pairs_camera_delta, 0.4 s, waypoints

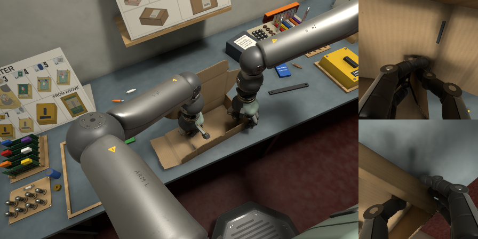R 249 0 813, 16 52 84, 92 24 -32, 24, tips 0 -18 143, 23 11 145, 0 24 147, -23 23 146. L 44 43 835, 3 40 91, -83 52 -20, 0, tips 0 4 143, 23 6 141, 0 -11 148, -23 -1 144. Base. Camera 763, -11 -51 -85

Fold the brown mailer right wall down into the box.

R: position x=-2 y=-1 z=+2 rotation rx=+0.0 ry=-0.1 rz=+0.3 grip=-1 thumb thumb_x=+0 thumb_y=+2 thumb_z=-2 index index_x=+0 index_y=+0 index_z=-1 middle middle_x=+0 middle_y=+2 middle_z=+0 ring ring_x=+0 ring_y=+2 ring_z=+0 | L: position x=+1 y=+5 z=+5 rotation rx=-0.6 ry=+0.1 rz=+0.2 grip=+1 thumb thumb_x=+0 thumb_y=-21 thumb_z=-13 index index_x=+0 index_y=+0 index_z=+0 middle middle_x=+0 middle_y=+22 middle_z=-9 ring ring_x=+0 ring_y=+8 ring_z=-4 | base forward=+0 left=+0 turn_left=+0.0
